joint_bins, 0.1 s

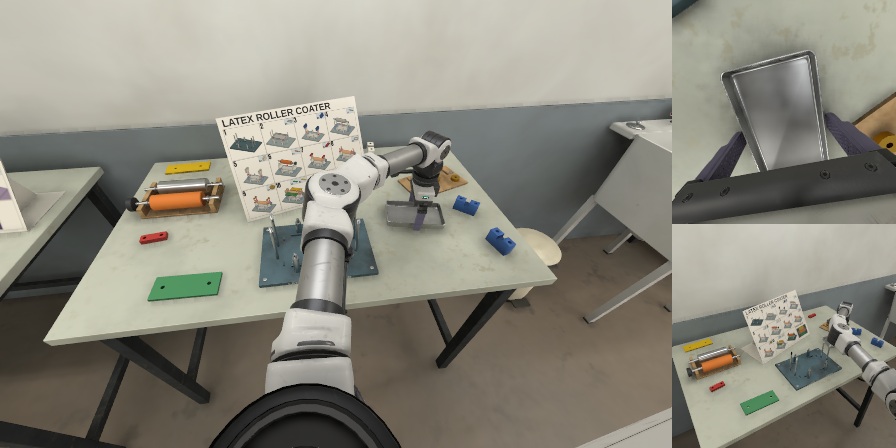R joints 11 93 100 55 82 83 45, 769 -416 19, 1 0 -100, 94 -35 1, 110. Torso joints 606. Base. Head -15 45. Camera 248 -21 579, 68 -19 -71, -27 -96 0

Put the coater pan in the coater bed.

128 128 128 128 128 128 128 241 128 128 128 128 128 128
